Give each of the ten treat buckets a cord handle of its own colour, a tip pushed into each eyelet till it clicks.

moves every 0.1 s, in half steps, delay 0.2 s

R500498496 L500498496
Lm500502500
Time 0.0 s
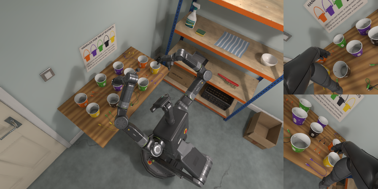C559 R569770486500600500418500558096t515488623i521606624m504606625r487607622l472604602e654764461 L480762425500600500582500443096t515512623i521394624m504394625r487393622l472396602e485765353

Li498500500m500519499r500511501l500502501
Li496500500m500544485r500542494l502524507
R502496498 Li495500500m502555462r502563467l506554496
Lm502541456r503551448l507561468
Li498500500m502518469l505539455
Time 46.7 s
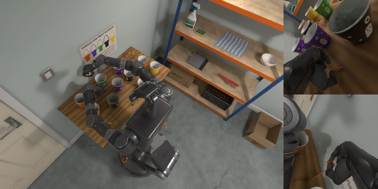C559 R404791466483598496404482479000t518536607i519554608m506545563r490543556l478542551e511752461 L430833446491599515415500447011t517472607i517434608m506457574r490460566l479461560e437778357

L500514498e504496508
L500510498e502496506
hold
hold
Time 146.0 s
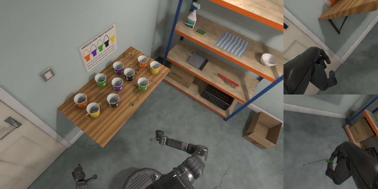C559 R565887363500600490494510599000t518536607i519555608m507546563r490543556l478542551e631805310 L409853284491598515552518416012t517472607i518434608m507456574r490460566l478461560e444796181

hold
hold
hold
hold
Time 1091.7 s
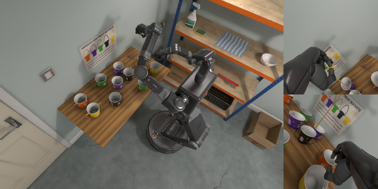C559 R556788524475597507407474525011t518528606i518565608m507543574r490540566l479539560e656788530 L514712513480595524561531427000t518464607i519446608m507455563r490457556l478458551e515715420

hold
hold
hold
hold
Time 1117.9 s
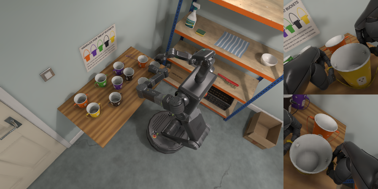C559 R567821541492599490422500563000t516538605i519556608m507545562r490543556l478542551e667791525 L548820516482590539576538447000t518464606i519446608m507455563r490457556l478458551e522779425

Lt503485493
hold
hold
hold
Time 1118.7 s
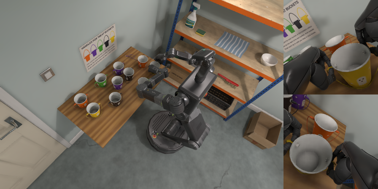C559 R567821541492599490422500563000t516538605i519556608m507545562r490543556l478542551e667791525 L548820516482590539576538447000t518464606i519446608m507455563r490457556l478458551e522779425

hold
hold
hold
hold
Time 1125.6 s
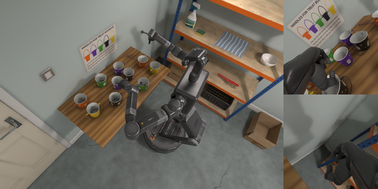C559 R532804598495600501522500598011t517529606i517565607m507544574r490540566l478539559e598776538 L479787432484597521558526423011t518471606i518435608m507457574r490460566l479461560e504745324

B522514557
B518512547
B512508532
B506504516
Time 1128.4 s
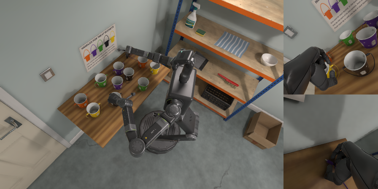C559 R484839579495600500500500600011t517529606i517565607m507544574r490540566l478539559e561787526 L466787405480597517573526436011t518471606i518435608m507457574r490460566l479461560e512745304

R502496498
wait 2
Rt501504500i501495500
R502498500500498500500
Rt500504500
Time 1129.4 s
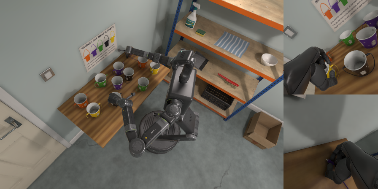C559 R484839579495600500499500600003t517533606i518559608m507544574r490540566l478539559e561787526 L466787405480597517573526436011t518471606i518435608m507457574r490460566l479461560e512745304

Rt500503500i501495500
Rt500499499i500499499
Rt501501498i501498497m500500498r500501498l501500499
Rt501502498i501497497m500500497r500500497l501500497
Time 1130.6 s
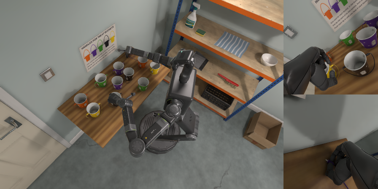C559 R484839579495600500499500600000t517535606i519555608m507544567r490540559l479540554e561787526 L466787405480597517573526436011t518471606i518435608m507457574r490460566l479461560e512745304

hold
Rr499501499l500501499
hold
hold
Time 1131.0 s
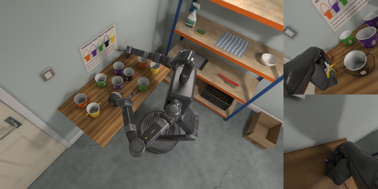C559 R484839579495600500499500600000t518535606i519555608m507545565r490541558l478541553e561787526 L466787405480597517573526436011t518471606i518435608m507457574r490460566l479461560e512745304

R502496500t501507497i501493496r500501500
R502494500t501512494i502489493
R502488500t502514493i503487492m500500499r500501499
R500484498l500500499
R498480498t501514492m500500499r500501498
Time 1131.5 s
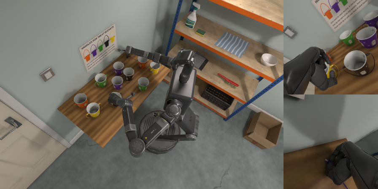C559 R484839579495600500499500600000t518535606i519555608m507545565r490542558l478542552e561787526 L466787405480597517573526436011t518471606i518435608m507457574r490460566l479461560e512745304

R498478498i503487491m500500499
R500474498
R502470496
R502464496500496502500e510490514
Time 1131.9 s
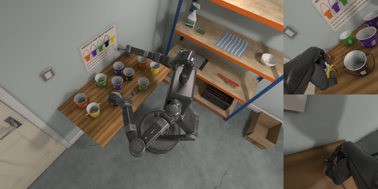C559 R483835579495600500499500600000t518536606i519555608m507545563r490543556l478542551e561786527 L466787405480597517573526436011t518471606i518435608m507457574r490460566l479461560e512745304

R506458496500494502500e514490518
R510454496502494500500e518490518
R512450494502494500500
R512446494502492502500
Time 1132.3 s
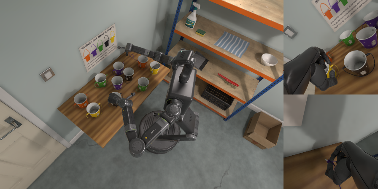C559 R484828578494600500496500600000t518536606i519555608m507545563r490543556l478542551e563785529 L466787405480597517573526436011t518471606i518435608m507457574r490460566l479461560e512745304

R516444496500490502500
R516444496500490502500
R516446496502488500500
R514446496502486502500
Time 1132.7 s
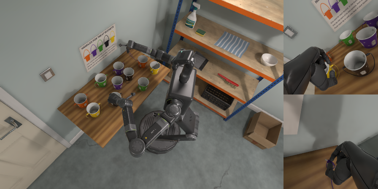C559 R486818578493600501491498600000t518536606i519555608m507545563r490543556l478542551e568783533 L466787405480597517573526436011t518471606i518435608m507457574r490460566l479461560e512745304

R516444496502484502500
R516444496504480502500
R516444494504478502500
R516444494504476504500
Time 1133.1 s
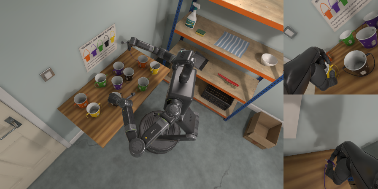C559 R489808577492600502481496598000t518536606i519555608m507545563r490543556l478542551e572781536 L466787405480597517573526436011t518471606i518435608m507457574r490460566l479461560e511745304

R516444494504474504500
R516446494504474504500
R516446494504474504500e534474521
R516444494504474504500
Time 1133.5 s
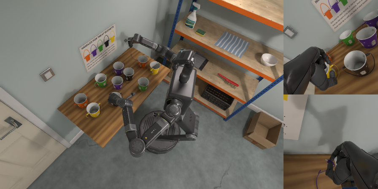C559 R491797576489599504465493593000t518536606i519555608m507545563r490543556l478542551e579778540 L466787405480597517573526436011t518471606i518435608m507457574r490460566l479461560e511745304

R516444494504474504500
R514446494504474504500
R514448496504472504500
R512450496504472504500
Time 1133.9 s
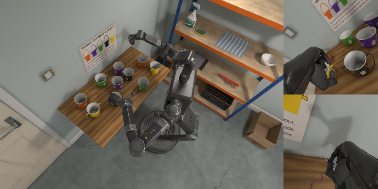C559 R494787575486599505449489585000t518536606i519555608m507545563r490543556l478542551e585773544 L466787405480597517573526436011t518471606i518435608m507457574r490460566l479461560e511745304

R512452494504472504500
R510454494504472504500
R510458496504472504500
R510458496504472504500
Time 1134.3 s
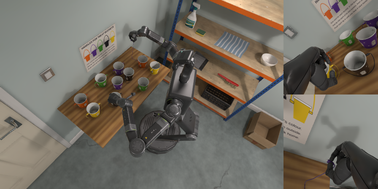C559 R496777574483598505434485573000t518536606i519555608m507545563r490543556l478542551e591769546 L466787405480597517573526436011t518471606i518435608m507457574r490460566l479461560e511745304

R510458496506472504500
R508458496506472504500
R508460494504472504500
R508460496504472504500
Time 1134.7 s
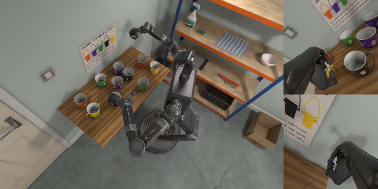C559 R498769574480598505421481559000t518536606i519555608m507545563r490543556l478542551e595766548 L466787405480597517573526436011t518471606i518435608m507457574r490460566l479461560e511745304

R506462496504474504500
R504462496504476504500
R504464496504478504500
R502466496504480504500
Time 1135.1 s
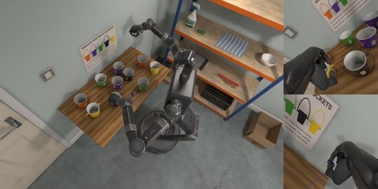C559 R499761573476597503412477541000t518536606i519555608m507545563r490543556l478542551e596763549 L466787405480597517573526436011t518471606i518435608m507457574r490460566l479461560e511745304

R502466496502480504500
R500468496502482502500
R500470498502484502500
R500474498504486502500
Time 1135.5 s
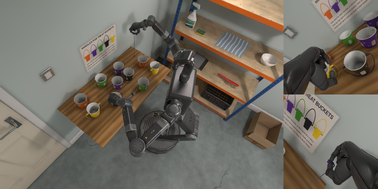C559 R499755572473596502408474528000t518536606i519555608m507545563r490543556l478542551e594761549 L466787405480597517573526436011t518471606i518435608m507457574r490460566l479461560e511745304

R500478496502488502500
R500484496502490502500
R500490498
hold
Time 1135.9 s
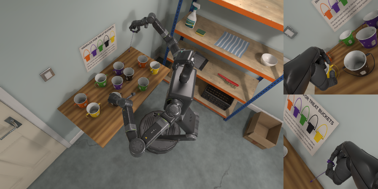C559 R499751572472596501406473520000t518536606i519555608m507545563r490543556l478542551e592760549 L466787405480597517573526436011t518471606i518435608m507457574r490460566l479461560e511745304

R502496498
Rt500513493i503486490
hold
hold
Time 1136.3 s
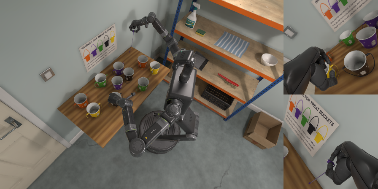C559 R499750572472596501406472518000t518536606i519555608m507545563r490543556l478542551e592760549 L466787405480597517573526436011t518471606i518435608m507457574r490460566l479461560e511745304

hold
hold
hold
hold
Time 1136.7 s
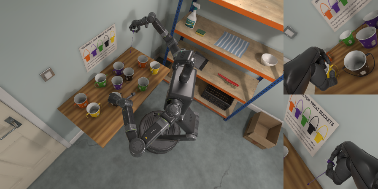C559 R499750572472596501406472518000t518536606i519554608m507545563r490543556l478542551e592760549 L466787405480597517573526436011t518471606i518435608m507457574r490460566l479461560e511745304

hold
hold
hold
hold
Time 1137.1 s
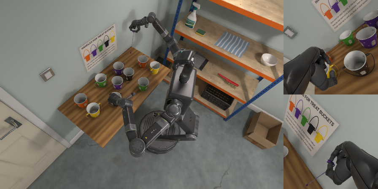C559 R499750572472596501406472518000t518536606i519554608m507545563r490543556l478542551e592760549 L466787405480597517573526436011t518471606i518435608m507457574r490460566l479461560e511745304

hold
hold
hold
hold
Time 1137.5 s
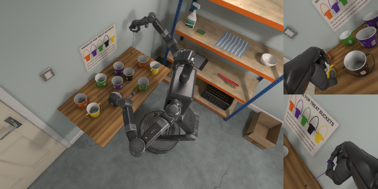C559 R499750572472596501406472518000t518536606i519554608m507545563r490543556l478542551e592760549 L466787405480597517573526436011t518471606i518435608m507457574r490460566l479461560e511745304

hold
R500492498 L502498500500500502500t500498500i500503500
R500486496t500512494 L502496504498502504500i500501500
R500480494t500511494i502487491 L502496508496502504500t500495498i501505498m500500498r500499498l500500498
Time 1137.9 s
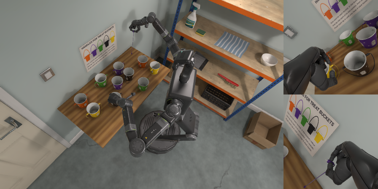C559 R499750572472596501406472518000t518536606i519554608m507545563r490543556l478542551e592760549 L466787405480597517573526436011t518471606i518435608m507457574r490460566l479461560e511745304

R500476494 L502496510494502506500t500497500i501503500m499500500r499500500l501500500
R498470494500498500500t500511495 L504494514494504510500t500498499i501504499m500500499r500500499l500500499
R498464492 L506492520492504512500t500501501i500500501m500500501r500500501l500500501
R498456490 L506492522490506514500t500500499i500501500
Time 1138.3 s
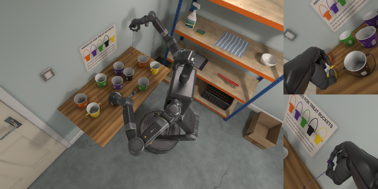C559 R499746572472596501406472518000t518536606i520554608m507545563r490543556l478542551e589758549 L466786407476596514570527434004t518467606i519439607m506457573r490460565l479461559e509745306

R498450488i501488492 L506492526488506514500t500496498i500505498m500500498r500499498l500500498
R496446484502500500500 L507492530486506518500t500499501i500499501m500500501r500500501l501500500
R494442476 L509490534486508520500r500500501
R491440470 L509490538484510522500
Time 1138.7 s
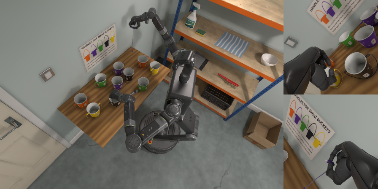C559 R498737570472596501406472517000t517536606i520554608m507545563r490543556l478542551e583754548 L467784413467594508565529429001t518465605i519442606m507457573r490459564l479461558e504745312

R489438464 L511490542482510524500t500501500l500500501
R487438456502498502500 L513492548482510524500e463490565
R483438450 L515492550482510524500
R483442444 L513492552480510526500
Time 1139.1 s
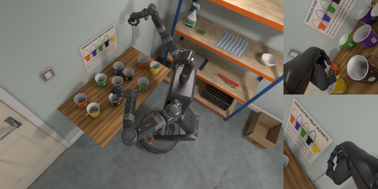C559 R495726563472596502406472517000t517536606i520554608m507545563r490543556l478542551e576748547 L468783421452588500555530422004t518467606i519439608m506457575r490460566l479461560e498744322

R481446440 L515494552480510526500
R479452432500498500500 L515494556480510526500
R477458426 L517496558482510526500e475490584
R475466418502498502500t502510495i502488491 L517498558482510526500
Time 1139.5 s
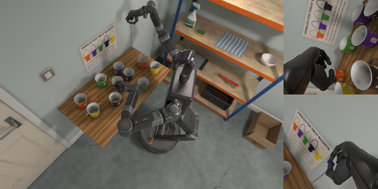C559 R492716554471596502406471516000t517536606i520554608m507545563r490543556l478542551e570743545 L470782430439579493545528415004t518467606i519439608m506457575r490460566l479461560e493743333

R473470414502498502500 L517498558480510526500
R470474410 L519498562480510526500
R470478410502498500500 L519500564482510526500
R470482410 L519504562482510526500e497490584
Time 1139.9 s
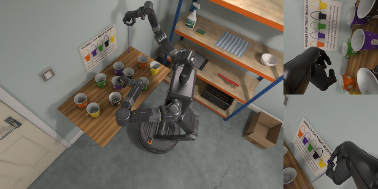C559 R486710539471596502405471515000t518536606i519554608m507545563r490543556l478542551e562739541 L472781442426566488535523409004t518467606i519439608m506457575r490460566l479461560e488742350

R470484410500498502500 L517504560482510524500
R468486409500498502500 L515502558482510522500
R470490408 L511502554484508522500
R468492407502498500500 L509502552486508522500
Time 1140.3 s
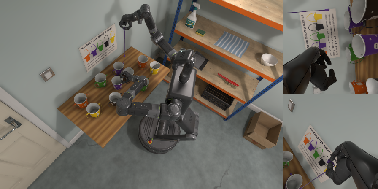C559 R480707521470595502405470513000t518536606i519554608m507545563r490543556l478542551e553736535 L475781455415550486525517405004t518467606i519439608m506457575r490460566l479461560e488740368

R468494407 L507504548486508520500e513496560
R470494408500498502500 L507504546486508518500e513492554
R473494412500498502500e467484463 L505502542488508516500e513494546
R473496418 L503504538490506514500e513500542
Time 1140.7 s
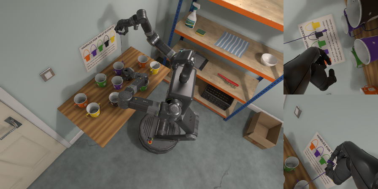C559 R473706504470595503405470512000t518536606i519554608m507545563r490543556l478542551e544733527 L476782466408536486518510402004t518467606i519439608m506457575r490460566l479461560e490740381

R475494422 L501502534492506512500
R479496430502498502500 L500504526492506510500
R481496438 L498502520494504508500e506514516
R483496446 L498502518496504508500e504522512
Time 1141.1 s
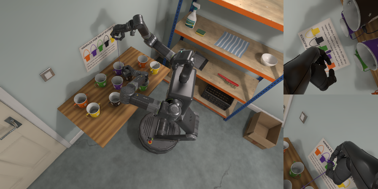C559 R467706487470595503405470511000t518536606i519554608m507545563r490543556l478542551e536729518 L476782474404525489513504401004t518467606i519439608m506457575r490460566l479461560e493739391

R485496452 L500502516496502506500e502526508
R489498462 L500500512496502506500e502522506
R491496468 L500498508496502504500e502520504
R496496476 L500500506e500522498
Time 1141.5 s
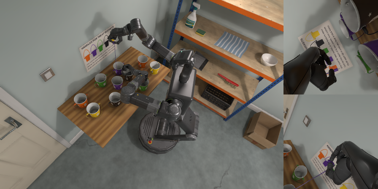C559 R464706478469595503405469510000t518536606i519554608m507545563r490543556l478542551e533728513 L475783478403521489511501401004t518467606i519439608m506457575r490460566l479461560e494742392

R498498480 L500500504500502502500e500520498
Le500512498
R500498494 L500498498500500502500
hold
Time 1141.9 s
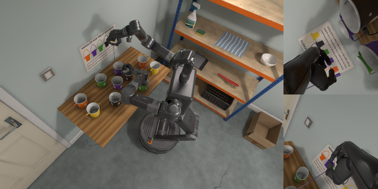C559 R463705474469595503406469510000t518536606i519554608m507545563r490543556l478542551e532727510 L475783479402519490510500401004t518467606i519439608m506457575r490460566l479461560e494747393

hold
hold
hold
R502496496
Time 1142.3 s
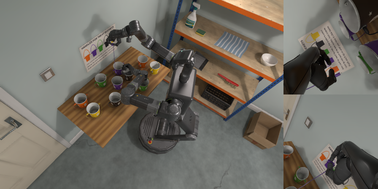C559 R463705474469595503406469511000t518536606i519554608m507545563r490543556l478542551e532727510 L475783479402519490510500401004t518467606i519439608m506457575r490460566l479461560e494747393

R502496494
hold
hold
hold
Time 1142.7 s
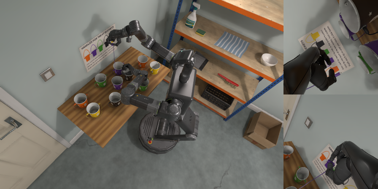C559 R463705474469595503406469510000t518536606i519554608m507545563r490543556l478542551e531727510 L475783479402519490510500401004t518467606i519439608m506457575r490460566l479461560e494747393

hold
hold
hold
hold
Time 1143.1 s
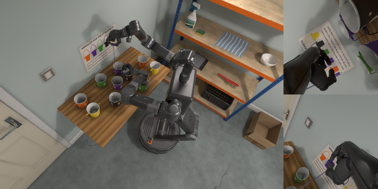C559 R463705474469595503406469511000t518536606i519554608m507545563r490543556l478542551e531727510 L475783479402519490510500401004t518467606i519439608m506457575r490460566l479461560e494747393

L498496494e496506490
L490494492e496514488
L480492488e492520476
L474490486e492512474
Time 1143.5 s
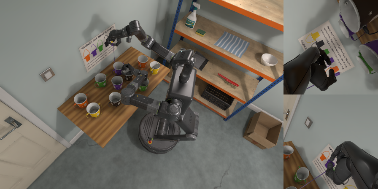C559 R463705474469595503406469511000t518536606i519554608m507545563r490543556l478542551e531727510 L475783479402519490510500401004t518467606i519439608m506457575r490460566l479461560e494747392

L472492484
L472492486
L476496490
L480498494
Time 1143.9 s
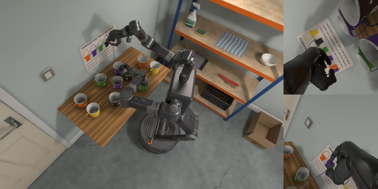C559 R462705474469595503406469510000t518536606i519554608m507545563r490543556l478542551e531726510 L469782477402519490510500401004t518467606i519439608m506457575r490460566l479461560e492750388

L486500496
L490500496
hold
hold
